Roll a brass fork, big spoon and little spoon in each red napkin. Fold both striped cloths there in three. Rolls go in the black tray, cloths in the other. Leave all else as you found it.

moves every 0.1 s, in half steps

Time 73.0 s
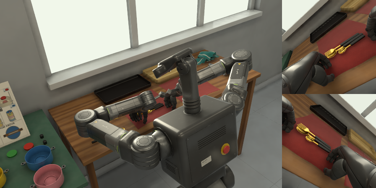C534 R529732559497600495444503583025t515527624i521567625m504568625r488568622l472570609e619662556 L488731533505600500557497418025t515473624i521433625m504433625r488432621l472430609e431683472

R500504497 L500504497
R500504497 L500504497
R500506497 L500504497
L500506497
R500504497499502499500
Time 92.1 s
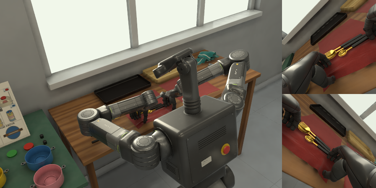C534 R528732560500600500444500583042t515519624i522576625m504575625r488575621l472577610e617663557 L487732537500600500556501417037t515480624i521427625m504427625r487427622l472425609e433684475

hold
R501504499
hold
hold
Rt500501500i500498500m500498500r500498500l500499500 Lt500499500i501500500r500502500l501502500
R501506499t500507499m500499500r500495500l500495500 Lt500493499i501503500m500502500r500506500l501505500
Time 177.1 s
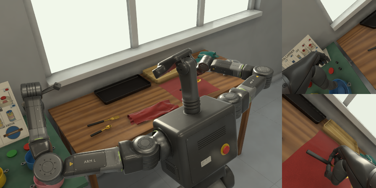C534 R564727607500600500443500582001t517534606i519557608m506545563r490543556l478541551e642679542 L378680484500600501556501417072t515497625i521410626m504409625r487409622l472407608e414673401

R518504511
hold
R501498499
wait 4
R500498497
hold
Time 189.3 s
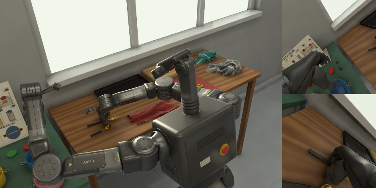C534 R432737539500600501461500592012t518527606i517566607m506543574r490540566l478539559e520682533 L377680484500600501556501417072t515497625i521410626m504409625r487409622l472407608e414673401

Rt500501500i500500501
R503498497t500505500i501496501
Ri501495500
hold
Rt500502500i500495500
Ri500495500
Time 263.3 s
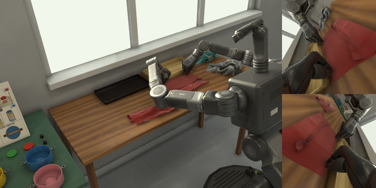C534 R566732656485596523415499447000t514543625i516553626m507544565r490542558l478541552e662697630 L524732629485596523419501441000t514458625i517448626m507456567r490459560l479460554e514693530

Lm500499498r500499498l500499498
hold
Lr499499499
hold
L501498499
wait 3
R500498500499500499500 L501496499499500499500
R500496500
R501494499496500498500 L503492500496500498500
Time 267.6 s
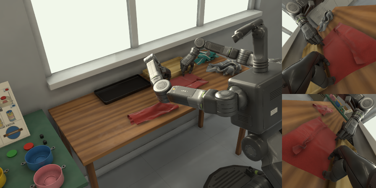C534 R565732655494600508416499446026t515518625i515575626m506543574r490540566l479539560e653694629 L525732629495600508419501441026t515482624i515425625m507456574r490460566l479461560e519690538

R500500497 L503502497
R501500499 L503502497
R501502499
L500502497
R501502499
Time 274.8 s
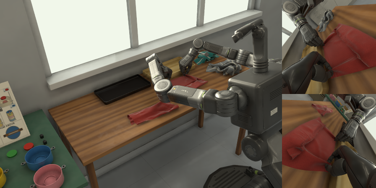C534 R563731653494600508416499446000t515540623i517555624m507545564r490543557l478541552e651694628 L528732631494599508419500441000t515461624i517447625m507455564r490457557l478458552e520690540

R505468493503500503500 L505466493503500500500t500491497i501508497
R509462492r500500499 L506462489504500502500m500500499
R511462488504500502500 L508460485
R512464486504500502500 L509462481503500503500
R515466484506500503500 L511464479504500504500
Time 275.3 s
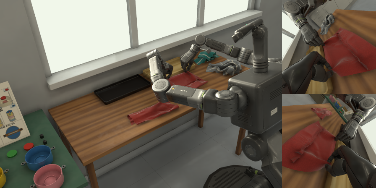C534 R564724652493599511416500446000t515540623i517555624m507545563r490543556l478542551e654692630 L529724629493599511419501441000t515461624i516447625m507455563r490457556l478458551e517688536

R516466482504500504500i501494498 L510464478507500505500
R518466481504500504500 L511464476506500503500
R519466480506500503500 L511466474506500503500t501491497
R519468480506500503500 L514468474506500503500
R520472477506500503500 L514470471506500503500e483488472
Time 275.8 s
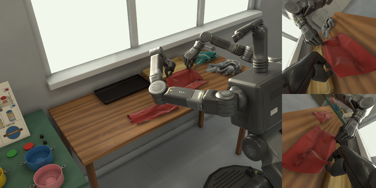C534 R568715647489598516416499446000t515540623i517555624m507545563r490543556l478542551e662691632 L532715623489598516419501441000t515461624i516446625m507455563r490457556l478458551e513686529

R521474476506500503500 L514472471504500504500
R524476473506500503500 L514476468504500504500
R527480473506500503500e534494505 L517478465505500506500
R526482472506500503500 L517480465507500505500
R526482472507500505500 L517480465506500503500
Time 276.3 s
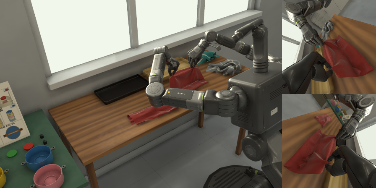C534 R573710641486597520416499446000t515542623i516556625m507545563r490543556l478542551e670690633 L536709616485597521419500442000t515459623i516445625m507455563r490457556l478458551e509684522

R526482472507500505500 L517482465506500503500
R527484473506500503500 L517484465505500506500
R526486472506500503500 L519486464505500506500
R526490469506500503500 L519488464506500503500
R526492472506502503500 L517492465506500503500i502511496
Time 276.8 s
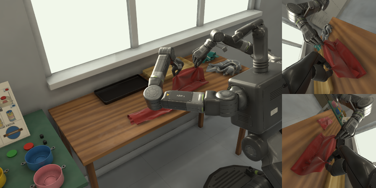C534 R579706633482595526416499446000t515542622i516557625m507545563r490543556l478542551e677690633 L541705608482595526419501442000t515458623i516444626m507455563r490457556l478458551e506684514

R523496474504502502500 L516496470
R518498481504500502500 L513498475503498503500
R513500485 L509498481
R510498493
hold
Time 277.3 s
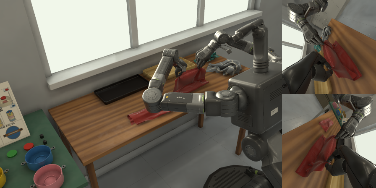C534 R582705629480594528416499446000t515543622i516557625m507545563r490543556l478542551e681690633 L544704603480594528419501441000t515458623i516444626m507455563r490457556l478458551e504684510

hold
hold
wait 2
R504500496501502499500 L502500493500500503500
R509502492 L505502488
R513504485503500500500 L509504481501500501500
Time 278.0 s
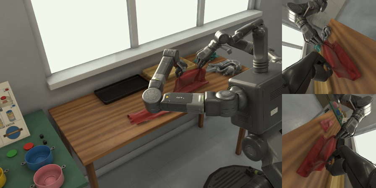C534 R583706628481594529416499446000t515543622i516558625m507545563r490543556l478542551e682690633 L545705602480594529419500442000t515458623i516444626m507455563r490457556l478458551e504684510

R517506480503500500500 L512506478501500501500
R518508475503500500500 L516508472e494498478
R521510473503502500500 L517510471503500503500
R521514473503502500500 L519514470
R520516474503500500500 L517518471501500501500
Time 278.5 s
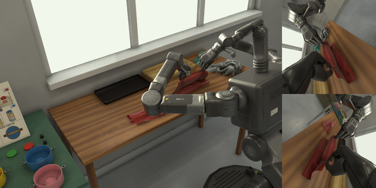C534 R587708622480593531416499447000t515543622i516558625m507545563r490543556l478542551e686692632 L549707596479593531419501442000t515458623i516444626m507455563r490457556l478458551e503684504

R518520475503500500500 L516520472
R518522475 L514522474500500503500
R518524478503500500500e522504494 L513524475
R518524478 L514526477501500501500
R517526480 L514526477
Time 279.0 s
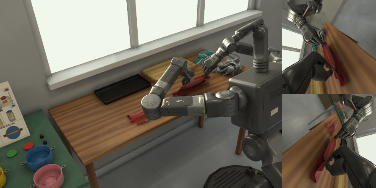C534 R591713616479592533416500446000t515543622i516558625m507545563r490543556l478542551e691693631 L553713590478592532419500442000t515458623i516444626m507455563r490457556l478458551e503686500

R515528481 L512528478
R513530485 L509530481
R513532485 L507532483
R512532486 L508532485
R512532489 L506534486
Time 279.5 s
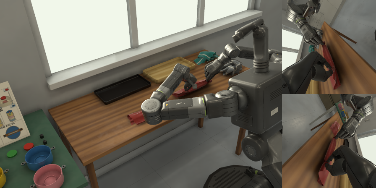C534 R594721611479592533416500446000t515543622i516558625m507545563r490543556l478542551e695697629 L556720586478592532419501442000t515458623i516444626m507455563r490457556l478458551e503690496

R509534492 L505534488
R507536493 L502534490
R506534495 L500532494
R506530497 L500532494
R504522502 L500526497
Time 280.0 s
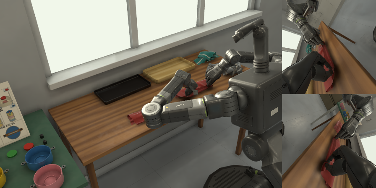C534 R595729610479592533416500446000t515543622i516558625m507545563r490543556l478542551e697700627 L557728584478592532419501442000t515458623i516444626m507455563r490457556l478458551e503694494

R504516502 L500518497
R504510502
hold
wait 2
R504500502i501492497r500500501 L497500497t501495498i502510496m500500501r500500501
R506500500t500497501i500497499m499499504r500499502l500499501 L497500494t500499500i501505498m500502503r500500503l500500501
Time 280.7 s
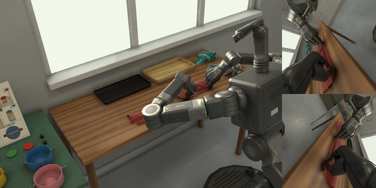C534 R595731610479592533416500446000t515543622i516558625m507545563r490543556l478542551e698701627 L557731584478592532419501442000t515458623i516444626m507455563r490457556l478458551e503695493

R510500499t500491502i500502500m499497507r500498505l501498504 L496500490t500508501i500497499m500500506r500504506l500501504
R511500498t499490502i499503500m500499506r500498508l501498505 L498500489t500507501i499498500m500501506r500504506l501502505
R511500498t500489501i499508500r500499507 L498500489501500501500t500513501i498490500m500500505r500502506
R509500498t500495500i499503500m500500502 L498498491t500505501i499496501r500499504l500500502
Rt500495500i499504500m500500502r500500502l500500502 L499498493t500506500i499494500m500500502r500499503l500500502
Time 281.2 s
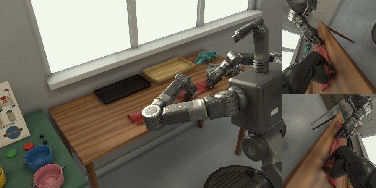C534 R598731609479592533416500446007t515531624i515563625m507543570r490540565l479540557e700701626 L556731582477592532419500442007t515469625i515437625m507456571r490460564l478460557e503694490

R503498497m500500502 Lt500503500m499500502
Rm500500502r500500501l500500502 Lm499500502
Ri500501500m500500502 Lm500500502l500500501
Rt500499500m499500502 Lm500500502
hold
Rl501499501 Ll501501501
hold
R501498499501500501500
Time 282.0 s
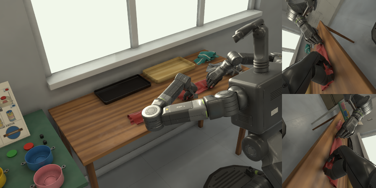C534 R598731609479592533416500446011t515528624i515565625m506543574r490540566l479539560e700701626 L556731581477592532419500442012t515472624i515434625m506457574r490460566l479461559e503694490

hold
hold
R501492499499500499500t500499500i500501500 L501492499499500499500t500501500i500499500
R503486497t500498500i500502500 L501486499t500502500i500498500
R503478497497500500500 L502478496497500497500
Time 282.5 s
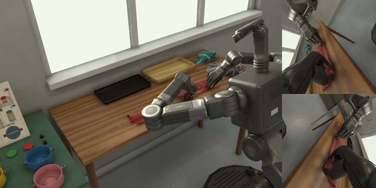C534 R598730609479592533416500446012t515527624i515566625m506543574r490540566l479539560e700700626 L556730581478592532419500442013t515473624i515434625m506456574r490460566l479461559e503694490

R504472496496500498500t500497500i499503500 L503474494496500498500t500502500i500498500
R506466497494500497500 L503466494494498497500t500502500i500497500
R504462499494502497500t500497500i499503500 L502462496496498496500t500502500
R503462503492508497500t500497500i500503500 L496462498493492493500t500503500i500497500
R501462507490514495500i500503500 L493464501492484491500
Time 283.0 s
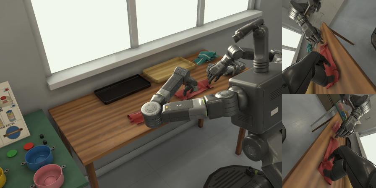C534 R599722609483594528414499449019t515523624i515571625m506543574r490540566l479539560e699697628 L556721580481595526421501439018t515476624i515430625m506456574r490460566l479461559e502691492

R499464511488520495500t500497500i500503500 L491464505489480491500t500504500i499497500e498478518
R496464514488522495500t500497500i500503500 L488464508489478491500t500502500e496476517
R496466514488522495500e484478509 L488468508490480492500t501503500i500497500
R497470511490518495500t500498500i500502500 L490472507493482493500t500502500
R498476510493516495500 L493476507495486494500t500503500i500498500
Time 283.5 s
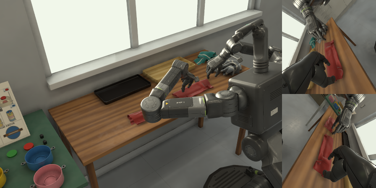C534 R598714612491597520406499465024t514520624i515574625m506543574r490540566l479539560e696692630 L553714582484598516432501426024t515480624i515426625m506456574r490460566l479461559e502686495

R500482506494510497500 L496482504496488496500t500502500
R501490504496506498500 L499490501
L499494499499498499500
R501498499
hold
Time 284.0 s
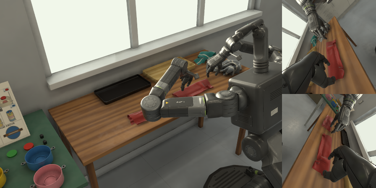C534 R598713613493598518405499468025t514519624i515575625m506543574r490540566l479539560e695691630 L553712582486598513435501424026t515482624i515425625m506456574r490460566l479461559e502685496

hold
R499498501500504500500t501499500i500501500 L499500501500494500500i500499500
R498498504499510501500t501498500i500502500 L497500503499490499500t500501500i500498500
R497498508496518501500 L494498505499482496500
R498498510493524501500t500497500i500502500 L493496507500478494500t500502500i500498500
R495498512491528502500 L488498508500472492500t500502500
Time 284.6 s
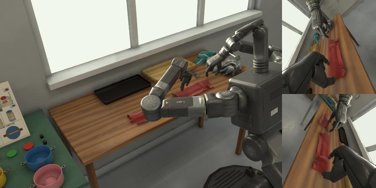C534 R598713615494598516402498479028t515517624i515577625m506543574r490540566l479539560e695691630 L552713583487599511444502417028t515482624i515423625m506456574r490460566l479461559e502685496

R495498515491530502500t500497500i500502500 L488498508500470492500t500503500i500498500
R495498515491532502500i500502500 L487498509499468490500i500498500
R495496515491532502500t500498500i500503500 L488498511498468491500t500502500i500498500
R494498514491532502500t500498500 L488498511498468491500t500502500i500498500
R495498515491530502500t500498500i500502500 L488498511500468492500t500502500i500498500
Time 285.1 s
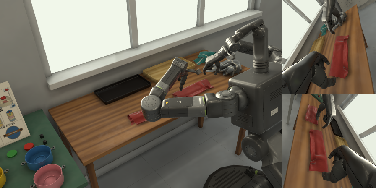C534 R596712618496599510400496503032t515514624i515580625m506543574r490540566l479539560e694692630 L549713586492599507466504406032t515485624i515421625m506456574r490460566l479461559e502685497

R496500514491530502500t500498500 L487500509500468492500t500502500i500498500
R496500514491532502500t500498500i500502500 L488502508499468490500t500502500i500498500
R495502512491532502500t500498500i500502500 L490502507499468490500t500503500i500498500
R495504512491532502500t500498500i500502500 L491504508499468493500i500498500
R495506512496532501500t500498500i500502500 L490506509499468496500t500502500i500498500
